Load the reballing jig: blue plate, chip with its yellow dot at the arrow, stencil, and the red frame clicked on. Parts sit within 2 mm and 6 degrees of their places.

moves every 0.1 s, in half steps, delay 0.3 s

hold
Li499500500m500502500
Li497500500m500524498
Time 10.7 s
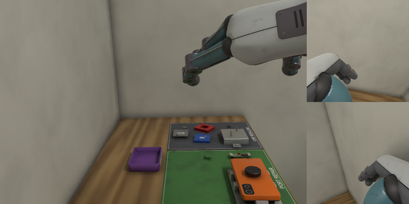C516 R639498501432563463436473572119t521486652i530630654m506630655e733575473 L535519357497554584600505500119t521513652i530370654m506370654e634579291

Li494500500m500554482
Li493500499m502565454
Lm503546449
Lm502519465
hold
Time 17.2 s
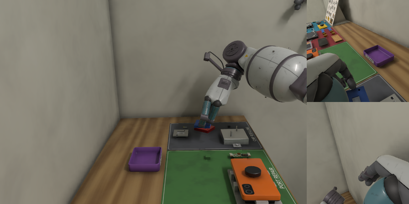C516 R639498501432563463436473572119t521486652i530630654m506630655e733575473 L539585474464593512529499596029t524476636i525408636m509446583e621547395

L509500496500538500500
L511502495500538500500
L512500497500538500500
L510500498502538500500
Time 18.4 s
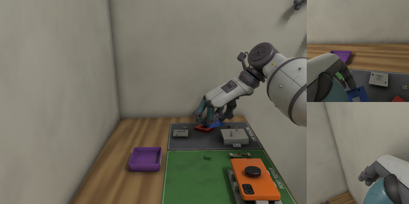C516 R639498501432563463436473572119t521486652i530630654m506630655e733575473 L547584473486593535593499538029t524476636i525408636m509445578e612563358

L507500496502538500500e480492451
L508500498502538500500
L507500496501538498500
L508500498501538498500
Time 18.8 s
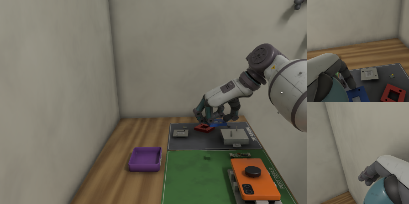C516 R639498501432563463436473572119t521486652i530630654m506630655e733575473 L549584473496593536599499514029t525476636i525408636m509445578e609563348

L508500498501538498500
L508498498501538498500
L506498501501538498500
L506500501500538500500e480478476
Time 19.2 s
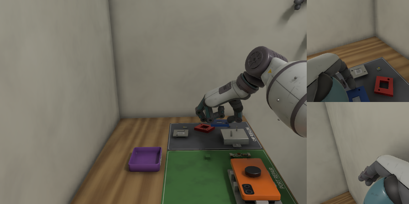C516 R639498501432563463436473572119t521486652i530630654m506630655e733575473 L552584472508593536598499482029t525476636i525408636m509445578e605561340

L508500500500538500500
L508498498501538498500
L508500500501538498500
L506500501501538498500
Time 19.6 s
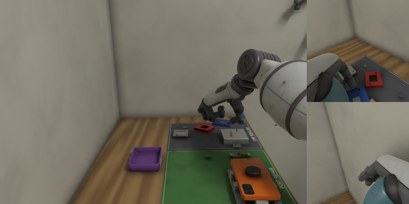C516 R639498501432563463436473572119t521486652i530630654m506630655e733575473 L554584472517593532589499455029t525476636i525408636m509445578e602558334

L508500500500538498500
L508498500500538498500
L509498502500538498500
L508500500500538498500
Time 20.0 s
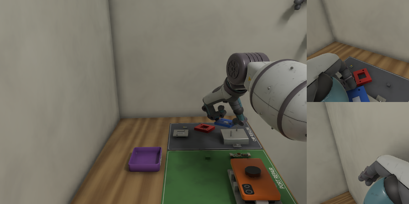C516 R639498501432563463436473572119t521486652i530630654m506630655e733575473 L557584472527593526573498431029t525476636i525408636m509445578e598554331

L508500500500538498500
L509498502501538498500
L511500503501538498500
L511500503500538500500
